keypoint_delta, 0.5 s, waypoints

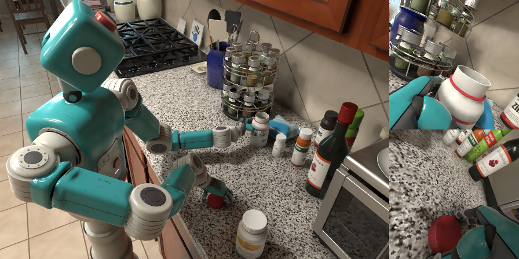R 61 659 537, 0 100 0, 100 0 7, 60, tips 10 -4 82, 14 65 83, 2 67 83, -8 67 80, -18 65 70. L 232 602 804, 98 17 -2, -2 0 -100, 63, tips 10 12 78, 14 -74 80, 3 -75 80, -8 -75 77, -19 -72 65. Camera 674, 0 61 79, 100 0 0

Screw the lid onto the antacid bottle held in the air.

R500500499513500502487500502t500509500i500498499m500493500r500493500l500493503 L500499501500501499500501499t500496502i500507503m500507502r500507503l500509505
